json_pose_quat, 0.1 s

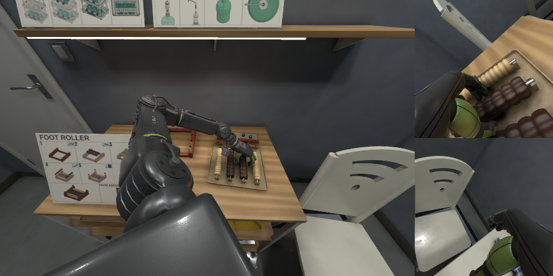R 455 -187 381, 0 0 -100, 100 0 0, 96, tips 15 -12 123, 21 106 124, 4 106 125, -13 107 122, -28 104 102. L 424 373 34, 7 -5 -100, -81 59 -9, 46, tips 15 -16 124, 24 -77 125, 6 -77 125, -10 -40 66, -21 -39 60. Base. Head 62 42. Camera 61 75 601, 35 65 -67, 88 -47 0
{"right": {"position": [0.455, -0.187, 0.381], "rotation": [0.001, -0.707, -0.707, 0.001], "gripper": 0.096, "thumb": [0.015, -0.012, 0.123], "index": [0.021, 0.106, 0.124], "middle": [0.004, 0.106, 0.125], "ring": [-0.013, 0.107, 0.122], "little": [-0.028, 0.104, 0.102]}, "left": {"position": [0.424, 0.373, 0.034], "rotation": [0.020, -0.453, 0.890, -0.040], "gripper": 0.046, "thumb": [0.015, -0.016, 0.124], "index": [0.024, -0.077, 0.125], "middle": [0.006, -0.077, 0.125], "ring": [-0.010, -0.040, 0.066], "little": [-0.021, -0.039, 0.060]}, "base": [0.000, 0.000, 0.000], "head": [1.083, 0.735]}

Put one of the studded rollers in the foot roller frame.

{"left": {"position": [0.424, 0.373, 0.033], "index": [0.024, -0.076, 0.125]}}
